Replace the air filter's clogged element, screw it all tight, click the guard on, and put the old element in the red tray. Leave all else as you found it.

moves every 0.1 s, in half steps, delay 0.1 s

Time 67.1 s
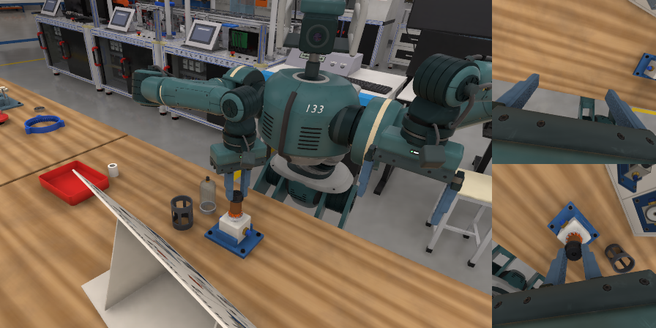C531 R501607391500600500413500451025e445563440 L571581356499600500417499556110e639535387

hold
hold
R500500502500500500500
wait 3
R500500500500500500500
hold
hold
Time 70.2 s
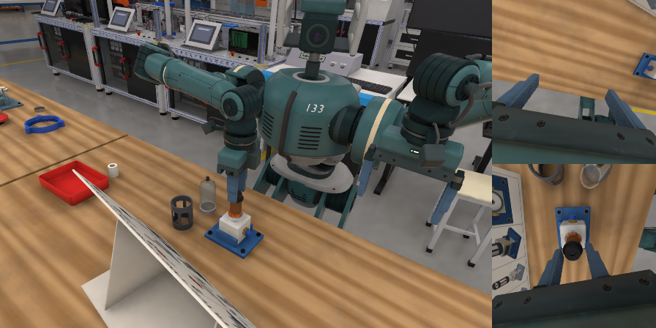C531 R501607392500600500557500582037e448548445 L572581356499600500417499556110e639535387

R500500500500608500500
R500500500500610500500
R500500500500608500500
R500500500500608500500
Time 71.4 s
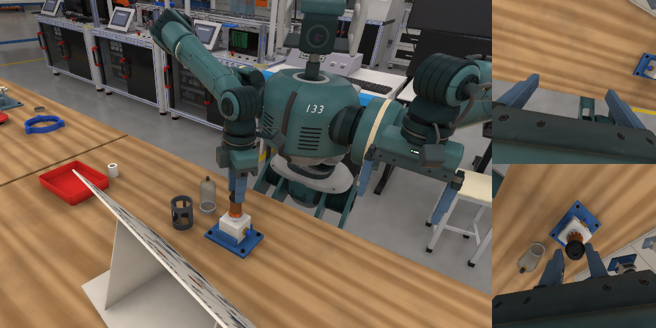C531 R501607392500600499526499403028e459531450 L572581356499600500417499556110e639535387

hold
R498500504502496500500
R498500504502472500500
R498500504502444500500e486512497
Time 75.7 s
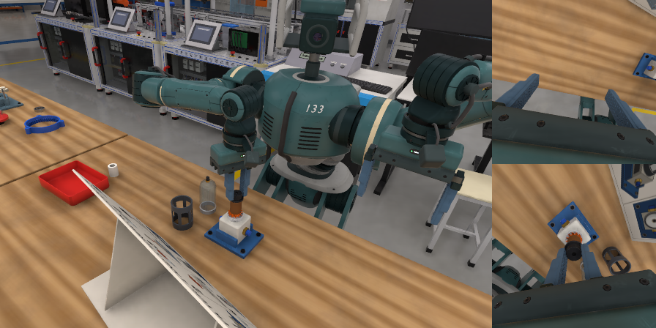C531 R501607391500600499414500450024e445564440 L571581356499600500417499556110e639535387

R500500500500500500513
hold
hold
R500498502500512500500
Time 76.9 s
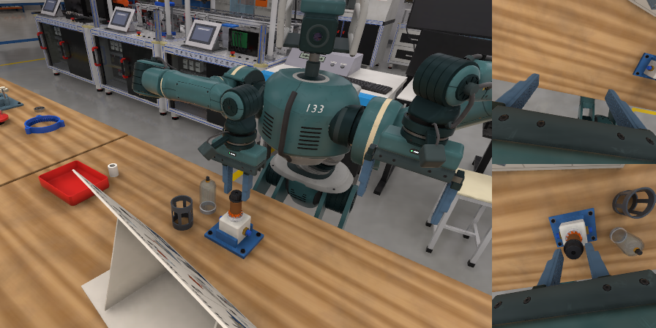C531 R501607392500600500428500569037e446557442 L571581356499600500417499556110e639535387

R500500500500608500500
R500500502500608500500e505474508
R500500502500608498500
R500500500500608498500
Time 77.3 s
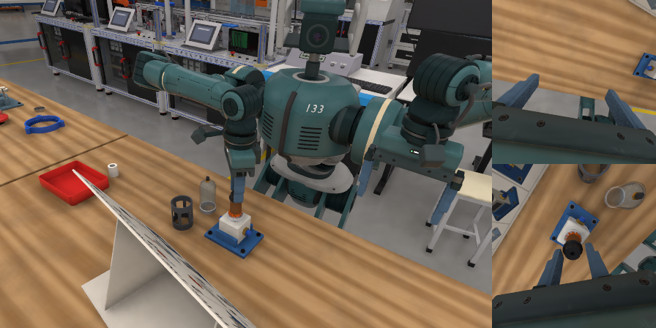C531 R501607392500600500501500600037e447552444 L572581356499600500417499556110e639535387

R500500500500610500500
R500500500500610500500e511470509
R500500500500608500500
R500500500500608500500
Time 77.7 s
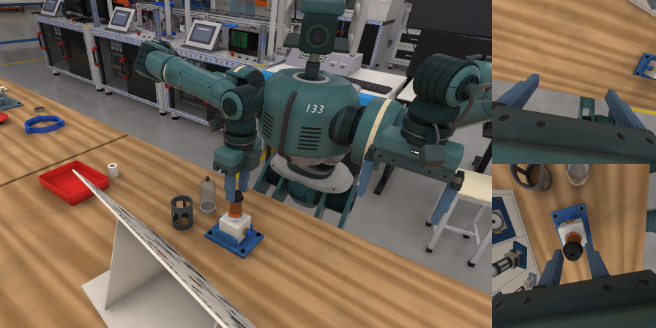C531 R501607392500600500574500567037e449547445 L572581356499600500417499556110e639535387

R500500500500608500500
R500500500500608500500
R500500500500608500500e515468511
R500500500500608500500
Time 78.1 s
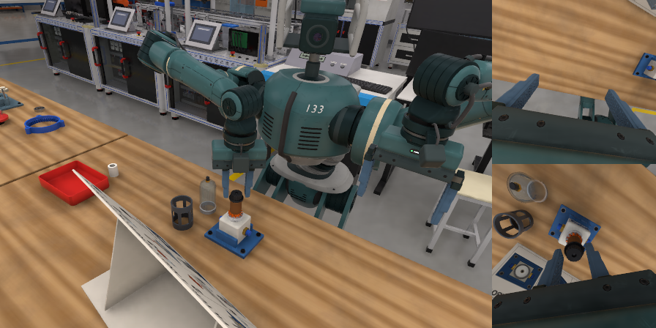C531 R501607392500600500600500493037e452541447 L571580356499600500417499556110e639535387

R500500500500608500500
R500500500500608500500
R500500500500608500500e523466512
R500500500500600500500
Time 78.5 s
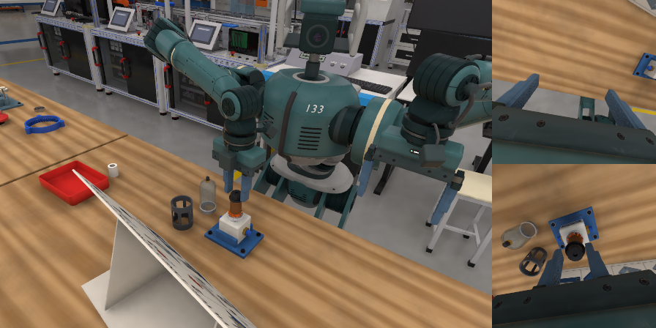C531 R501607392500600500563500422037e456534449 L571580356499600500417499556110e639535387

R498500500500586500500
R498500500500558500463
R500498500500526500500
hold
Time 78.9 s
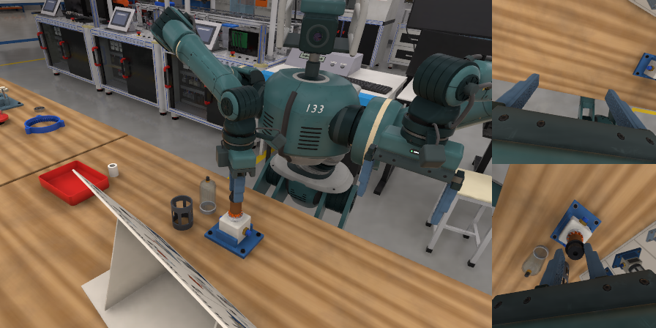C531 R501607391500600499523499403026e459530450 L572581356499600500417499556110e639535387

hold
hold
hold
R500500504500482500500
R500500504500454500500
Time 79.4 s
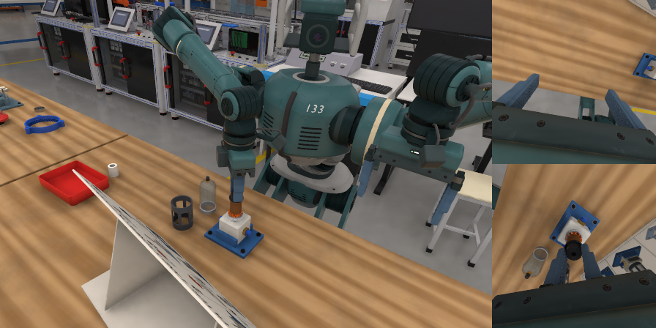C531 R501607391500600499524499403025e459531450 L572581356499600500417499556110e639535387

R500500504500426500500
R500498504500404500500
R500498504500394500500
R500498504500390500500e480526493
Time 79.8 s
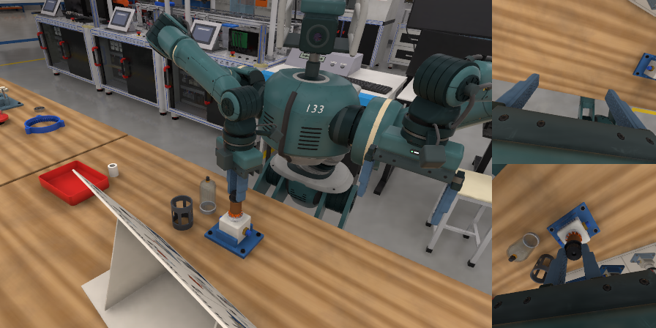C531 R501607391500600499573499432025e454537448 L571581356499600500417499556110e639535387

R500498504500388502500
R500498504500388502500
R500498504500388500500
R500498504500388500500
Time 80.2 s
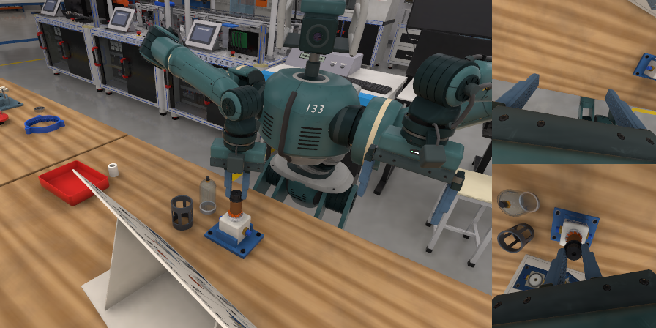C531 R501607391500600499600500506025e450543446 L571581356499600500417499556110e639535387

R500498504500388502500
R500498504500390502500e490522493
R500498504500390502500
R500498504500388502500
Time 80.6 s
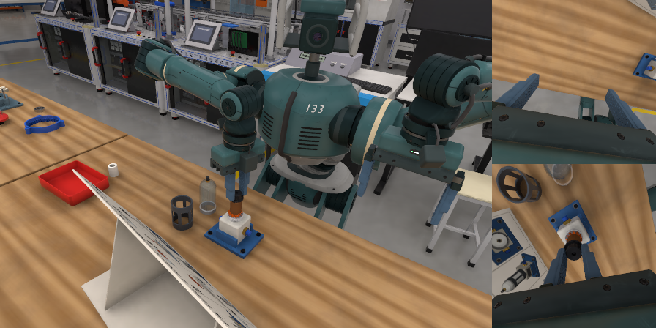C531 R501607391501600500564500577025e448549445 L571581356499600500417499556110e639535387

R500496504500388502500
R500496504500388502500
R500496504500388502500e494518496
R500496504500388502500
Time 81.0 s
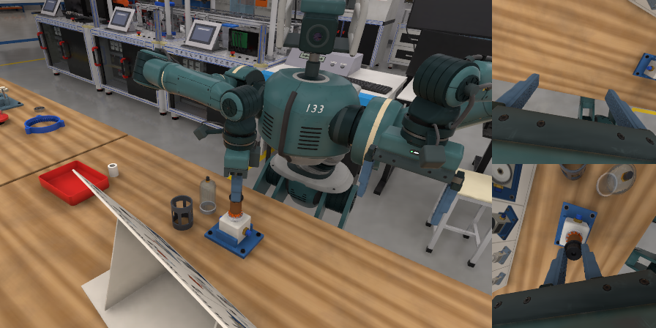C531 R501607391500600500488500599025e447554443 L571581356499600500417499556110e639535387

R500496504500388502500
R500496504500388500500
R500496502500390500500
R500496502500390500500e498514496
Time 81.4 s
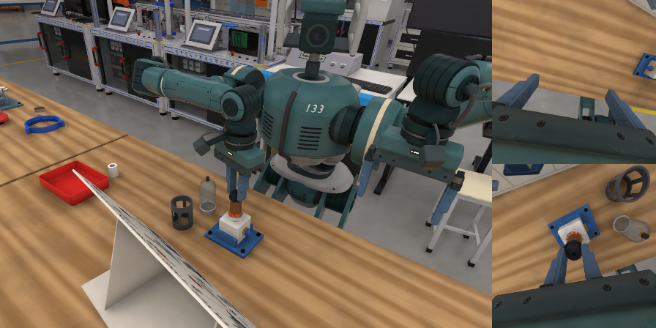C531 R501607392500600500419500559025e446559441 L571581356499600500417499556110e639535387

R500496502500388500500
R500496502500388502500
R502496502500398502500
R502496502500412502500
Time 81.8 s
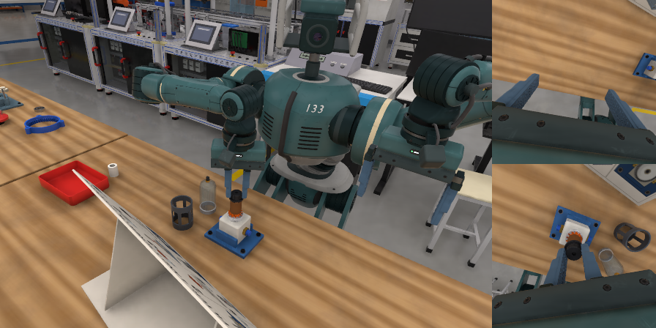C531 R501607392500600500402500482025e445563440 L571581356499600500417499556110e639535387

R502496502500438502500
R502496502500470500500
hold
hold
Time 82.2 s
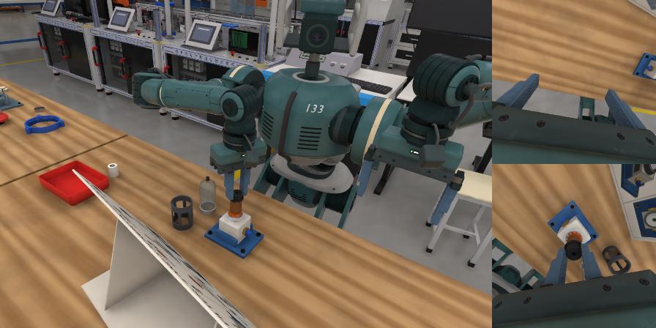C531 R501607392500600500414500449025e445565440 L571581356499600500417499556110e639535387

R500500500500500500500
hold
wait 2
R500500500500500500514
R500500500500500500512
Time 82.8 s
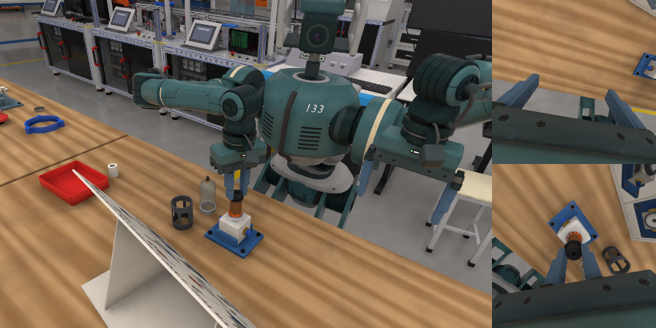C531 R501607392500600500414500449025e445565440 L571581356499600500417499556110e639535387

hold
hold
hold
R500498502500522500500
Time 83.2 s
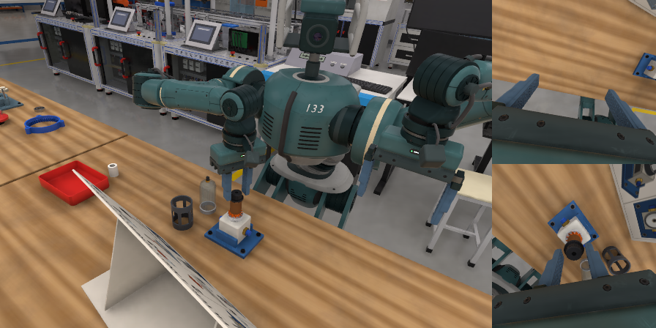C531 R501607392500600500414500449037e445565440 L571581356499600500417499556110e639535387

R502496502500552500500
R502496502500578500500
R500500500500598500500
R500500500500606500500
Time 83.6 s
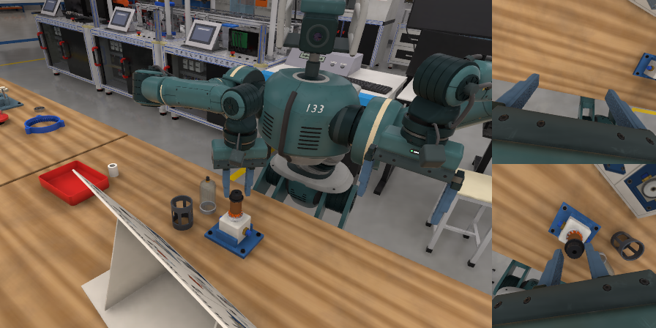C531 R501606392500600500400500501037e445562440 L572581356499600500417499556110e639535387

R500500500500608500500e501476508
R500500500500608498500
R500500500500608498500
R498500500500608500500
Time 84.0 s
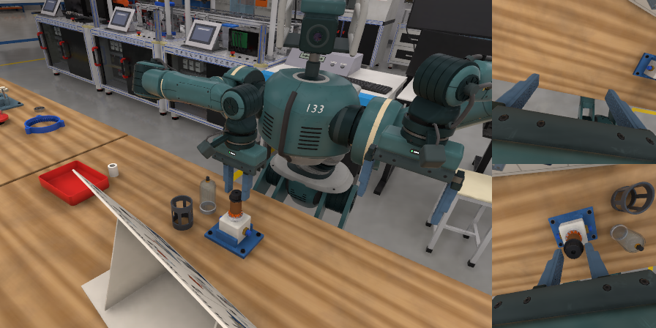C531 R501606392500600500425500566037e446559441 L572581356499600500417499556110e639535387

R500500500500608500500
R500500500500610500500e505474508
R500500500500610500500
R500500500500608500500
